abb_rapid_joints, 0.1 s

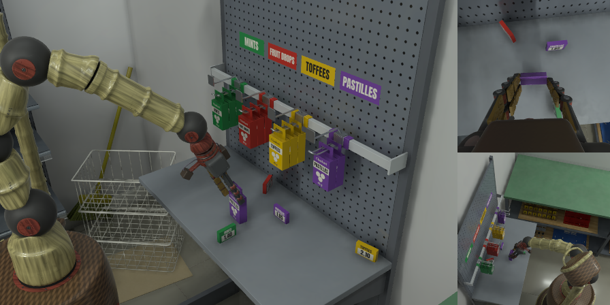R joints -15 -13 38 102 15 29 -29, 552 177 99, 36 23 -91, 54 -84 0, 57. Torso joints 16. Base. Camera 604 -994 924, -4 86 -51, 100 3 -4
MoveAbsJ [-15.0,-13.2,38.3,102.2,14.8,29.4,-28.8], vmax, fine, tool0;
g_MoveTo 57.1;
Set_torso [16.4];
Set_base [0.0,0.0,0.0];

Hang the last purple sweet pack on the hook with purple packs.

MoveAbsJ [-15.0,-13.4,38.0,102.2,14.7,29.9,-28.6], vmax, fine, tool0;
g_MoveTo 55.0;
Set_base [0.1,-0.1,0.0];
